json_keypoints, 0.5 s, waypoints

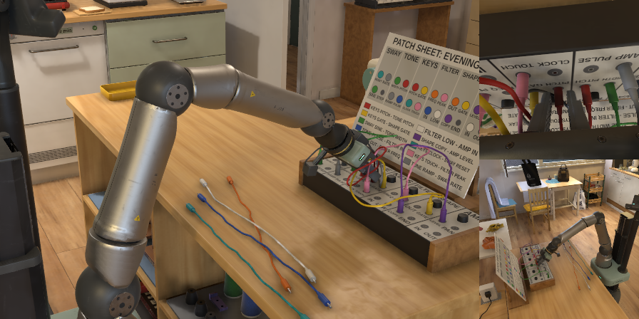R 675 39 82, 71 -1 -71, 2 100 0, 20. Base. Camera -234 -982 677, 45 80 -39, 87 -49 0
{"arm": {"points": [590.1, 39.6, 167.3, 674.5, 18.6, 82.2, 675.1, 58.6, 82.4]}, "base": [0.0, 0.0, 0.000]}

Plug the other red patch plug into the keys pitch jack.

{"arm": {"points": [582.1, 39.9, 176.7, 666.0, 19.8, 91.2, 666.6, 57.9, 91.3]}}
